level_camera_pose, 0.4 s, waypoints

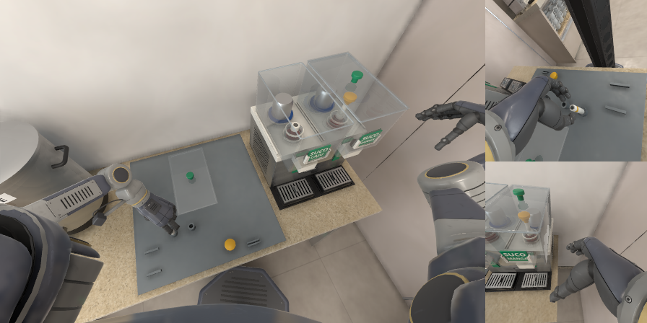R 545 464 406, -50 87 1, 2 0 100, 96, tips 15 -12 123, 21 106 124, 4 106 125, -13 107 122, -28 104 102. L -262 708 198, -5 100 -3, -90 -3 44, 34, tips 15 -23 124, 24 -71 125, 6 -72 125, -9 -40 66, -21 -39 59. Base. Head 6 57. Camera 820, 0 84 54, 100 0 0
R636616352450587501502500600096t500500500i500500500m500500500r500500500l500500500 L434677299495600497410497544034t500500500i500500500m500500500r500500500l500500500 B500500500 E500500

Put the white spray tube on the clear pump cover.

R636616351 L435684299495600497410497544034l499500499
